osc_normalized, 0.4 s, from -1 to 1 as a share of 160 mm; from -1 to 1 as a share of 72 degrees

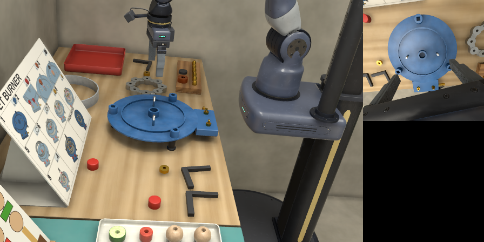R 476 105 226, 0 0 -100, 24 -97 0, 110. Base. Camera 459 1222 701, -6 -86 -51, -99 1 11

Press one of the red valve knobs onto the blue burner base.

[-0.010, 0.000, 0.005, 0.000, 0.000, 0.000, -1.00, 0.095, 0.027, 0.028]
